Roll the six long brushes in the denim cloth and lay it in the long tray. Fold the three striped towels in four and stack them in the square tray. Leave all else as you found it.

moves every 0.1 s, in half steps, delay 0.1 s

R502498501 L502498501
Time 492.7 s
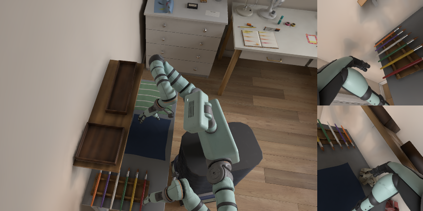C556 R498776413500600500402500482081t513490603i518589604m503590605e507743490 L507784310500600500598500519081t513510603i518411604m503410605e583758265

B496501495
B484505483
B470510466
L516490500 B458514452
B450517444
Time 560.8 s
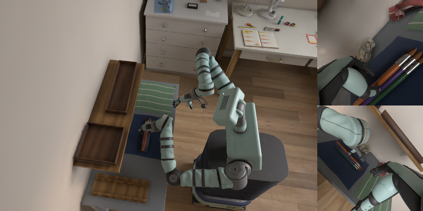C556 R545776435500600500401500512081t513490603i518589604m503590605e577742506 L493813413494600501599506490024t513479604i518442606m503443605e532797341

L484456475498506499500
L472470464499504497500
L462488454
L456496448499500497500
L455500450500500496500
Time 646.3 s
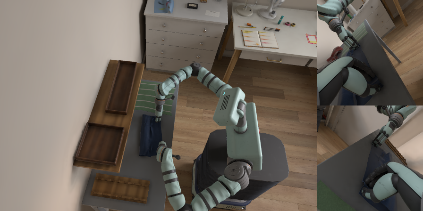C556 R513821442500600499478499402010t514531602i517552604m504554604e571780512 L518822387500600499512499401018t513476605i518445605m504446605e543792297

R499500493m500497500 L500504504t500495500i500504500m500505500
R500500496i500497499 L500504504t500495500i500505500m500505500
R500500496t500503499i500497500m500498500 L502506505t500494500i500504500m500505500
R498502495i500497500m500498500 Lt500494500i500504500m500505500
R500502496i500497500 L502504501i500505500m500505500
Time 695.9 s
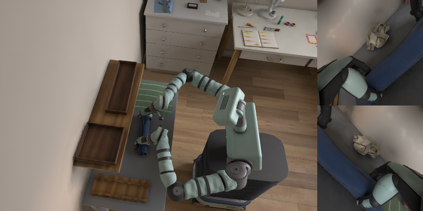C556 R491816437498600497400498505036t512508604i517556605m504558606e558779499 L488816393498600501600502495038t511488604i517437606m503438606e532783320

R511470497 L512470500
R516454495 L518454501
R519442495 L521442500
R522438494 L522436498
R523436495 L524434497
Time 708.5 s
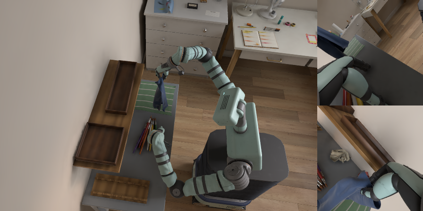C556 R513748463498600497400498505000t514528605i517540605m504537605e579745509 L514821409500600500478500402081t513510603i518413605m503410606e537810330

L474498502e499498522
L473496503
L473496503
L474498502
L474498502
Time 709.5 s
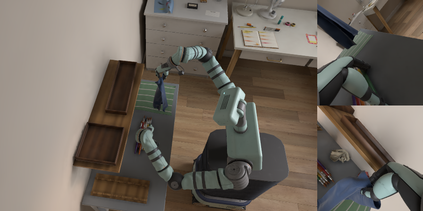C556 R513748463498600497400498505000t514528605i517540605m504537605e579745509 L499821411500600500478500402081t513511603i518413605m504410606e535805339

L474498502
L476496503
L476496503
L476496503
L479496500
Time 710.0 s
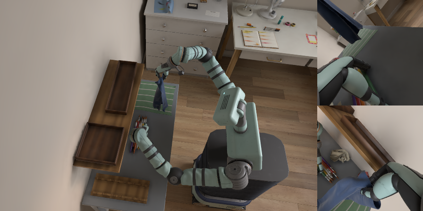C556 R513748463498600497400498505000t514528605i517540605m504537605e579745509 L490821413500600500478500403081t513511603i518413605m504410606e534799345

L489496499
hold
hold
hold
hold
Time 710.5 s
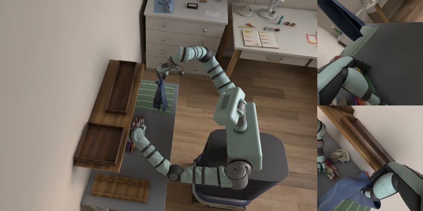C556 R513748463498600497400498505000t514528605i517540605m504537605e579745509 L488821413500600500478500402081t513510603i518413605m504410606e534798346

hold
L496496500
L488496500
L488496500
L489496499
L494496499
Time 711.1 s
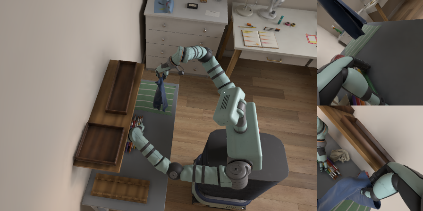C556 R513748463498600497400498505000t514528605i517540605m504537605e579745509 L485821413500600500478500402081t513510603i518413605m504410606e533796349

hold
hold
hold
hold
hold
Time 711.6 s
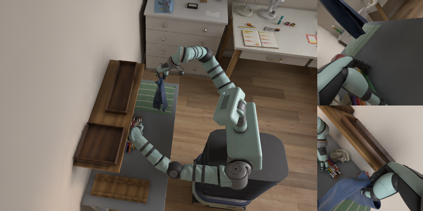C556 R513748463498600497400498505000t514528605i517540605m504537605e579745509 L484821413500600500478500402081t513510603i518413605m504410606e533795350

L502496497
hold
hold
L513492498500498500500t500493501i500502500m500503499
L526486498499494497500t500487501i500508500m500508499
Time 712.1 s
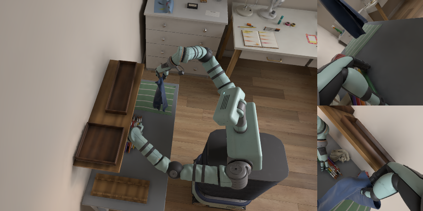C556 R513748463498600497400498505000t514528605i517540605m504537605e579745509 L484821413500600500478500402081t513510603i518413605m504410606e533795350

L540476497500488496500t500485501i500511500m500511500
L550470500499484493500t499487500m500513500
L543472505501480487500t499488500i500509499m500513500
L530478508504474480500t500487500i500512500m500512500
L524478511505472478500t500492500i500513500m500512500
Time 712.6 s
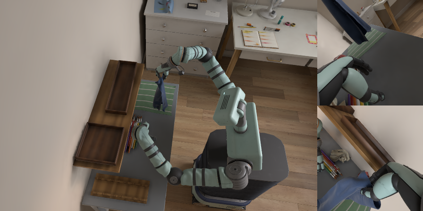C556 R513748463498600497400498505000t514528605i517540605m504537605e579745509 L494815414508600500493501400052t512491605i518427605m504427605e533799343

L522478514504470477500t500494500i500505500m500510500
L522478514504470477500t500497500i500505500m500505500
L522478514505472478500t500499500i500502500m499500500
L520478513505472478500t501492498i500507499m500501499
L521478512504470477500t500499500i500501500m500501500
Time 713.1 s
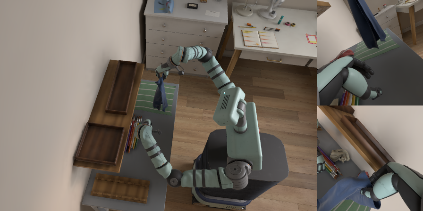C556 R513748463498600497400498505000t514528605i517540605m504537605e579745509 L501810419528596509521503402034t513483605i518438605m503437605e533799340

L522478514504470477500t500493499i500504500m500504500
L521480516505472478500t500503501i500499501m500501501e503510499
L521482516509472480500i500499500
L520484518512472482500
L517486519514472483500t500502500
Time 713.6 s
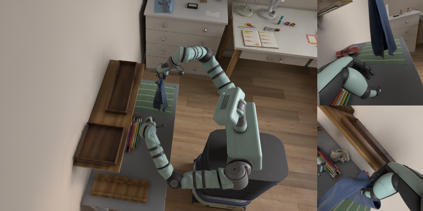C556 R513748463498600497400498505000t514528605i517540605m504537605e579745509 L507805425543586526550502414030t513482605i518439605m503439606e534801338

L516490520517472482500
L517490523519472483500
L517492523518472485500
L518492521518472485500
L518490521519472483500
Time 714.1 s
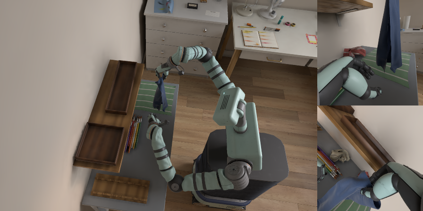C556 R513748463498600497400498505000t514528605i517540605m504537605e579745509 L510803432545575549570504429031t513483604i518439605m503439606e536807336

L517490523519472483500
L517492523518472485500
L518492521515474485500e517534514
L517492519514478487500
L513494514510482490500
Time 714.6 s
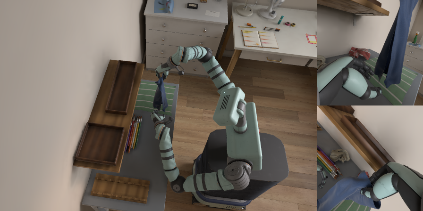C556 R513748463498600497400498505000t514528605i517540605m504537605e579745509 L514801439540559571586502449031t513483604i518439605m503439606e540815337

L509496509508488493500
L507494504505494496500
hold
L501496498
hold
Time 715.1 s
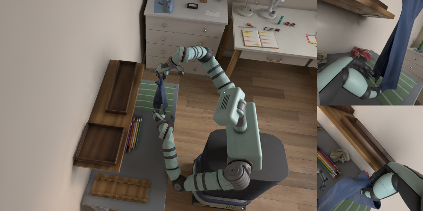C556 R513748463498600497400498505000t514528605i517540605m504537605e579745509 L516800441537553576590500457031t513483604i518439605m503439606e542819339

L503498499
L506502506
L509506512
L513510518
L513512521
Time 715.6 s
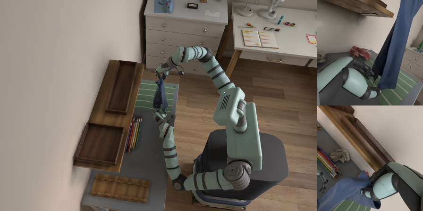C556 R513748463498600497400498505000t514528605i517540605m504537605e579745509 L517801443537553576590500456031t513483604i518439605m503439606e542819340

L512514523
L512512523
L514510519
L512508516
hold
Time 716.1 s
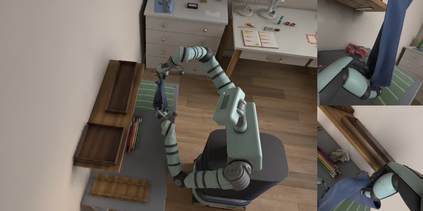C556 R513748463498600497400498505000t514528605i517540605m504537605e579745509 L520806449537553576590500456031t513483604i518439605m503439606e544822345

hold
hold
hold
hold
L503496499t500495500i500504500m500506500
hold
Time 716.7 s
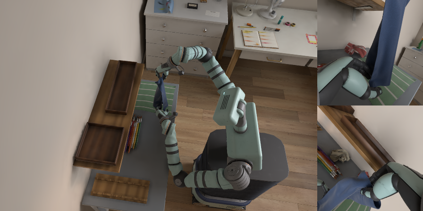C556 R513748463498600497400498505000t514528605i517540605m504537605e579745509 L520806450537553576590500456031t513483604i518439605m503439606e544822346

Lt500495500i500504500m500506500
Lt500496500i500504500m500506499
Lt500496500i500504500m500506500
Lt500496500i500504500m500505500
Lt500496500i500505500m500505500
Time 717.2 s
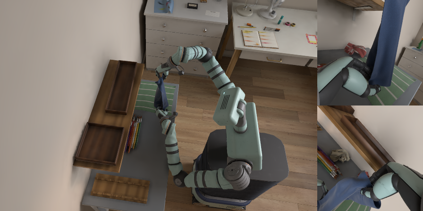C556 R513748463498600497400498505000t514528605i517540605m504537605e579745509 L520806450537553576590500456018t513476604i518445605m503448605e544822346

Lt500496500i500504500m500506500
Lt499496500i500505500
Lt499496500i500505500m500505500
Lt500496500i500505500m500506500
Lt500495500i500505500m500506500
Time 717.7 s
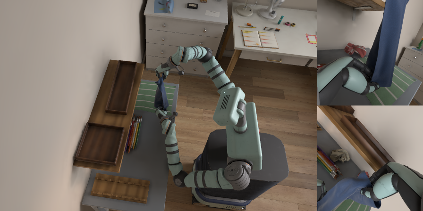C556 R513748463498600497400498505000t514528605i517540605m504537605e579745509 L520806450537553576590500456005t513471605i518451605m504455606e544822346

Lt500495500i500505500m500506500
Lt500495500i500505500
Lt500494500i500506499m500503499
Lt500492499i500506498
Lt500493498i499504499m500503498
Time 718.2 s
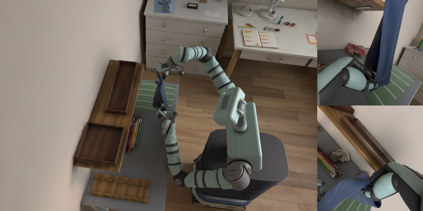C556 R513748463498600497400498505000t514528605i517540605m504537605e579745509 L520806450537553576590500456000t513468606i519457606m503460607e544822346

Lt501487495i498508497m501506497
Lt501481492i498512495m501508496
Lt502479491i498513494m501508495
hold
hold
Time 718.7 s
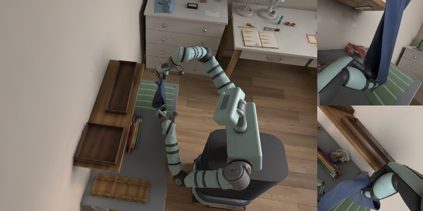C556 R513748463498600497400498505000t514528605i517540605m504537605e579745509 L520806450537553576590500456000t513467605i520458606m503462606e544822346

Li495512495m502505497
Lt500480492
hold
Li494511495
hold
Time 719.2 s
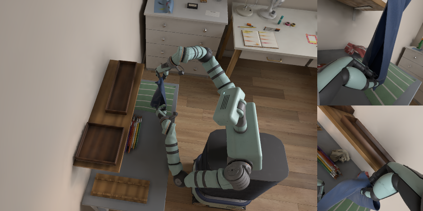C556 R513748463498600497400498505000t514528605i517540605m504537605e579745509 L520806450537553576590500456000t515467605i523459605m505462605e544822346

hold
hold
hold
hold
hold
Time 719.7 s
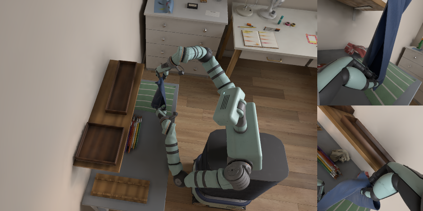C556 R513748463498600497400498505000t514528605i517540605m504537605e579745509 L520806450537553576590500456000t514467606i521459605m506463605e544822346

hold
hold
hold
hold
hold
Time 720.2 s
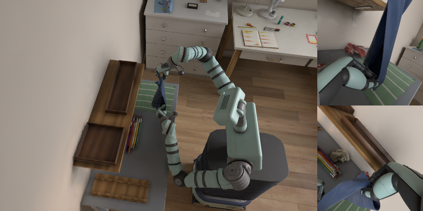C556 R513748463498600497400498505000t514528605i517540605m504537605e579745509 L520806450537553576590500456000t514467606i521459605m506463605e544822346

hold
hold
R502498497 L500490488499500502500
R502502497 L497480476496498503500
R502504497 L496466461491496504500
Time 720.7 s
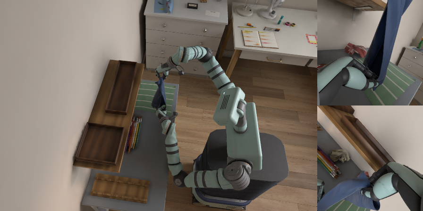C556 R513748463498600497400498505000t514528605i517540605m504537605e579745509 L520806450537554576590500456000t514467606i521459605m506463605e544822346

R503508495 L494456449488496505500
R503510495 L492446441487496507500
R501512494 L491442433485496506500
R502514492 L490438431485496506500
R502516492 L489436432483496506500
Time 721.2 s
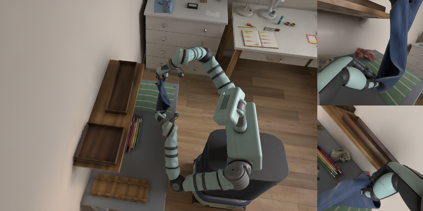C556 R512752462498600497400498505000t514528605i517540605m504537605e579747510 L517793434530564570592500461000t515467606i521459605m506463605e536808333

R503518490496498500500 L490432440480494507500
R503522490492498498500 L493428443480492507500
R503524490491496500500 L494424449477492508500
R505526487489496499500 L494420453477492508500e489408487
R504526484488494498500 L494418458477492508500e495408493
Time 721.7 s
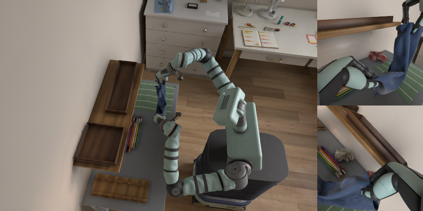C556 R512758460498600492400499503000t514528605i517540605m504537605e580750512 L514777419522577560594500466000t514467606i521459605m506463605e532788326

R503526481487494499500 L495418460476492507500e501404498
R504526477487496499500 L496414466476492507500
R503524474485496498500 L499412472477492508500
R502522467484496500500 L500410479477494508500
R500520463484496500500 L500410488478496506500
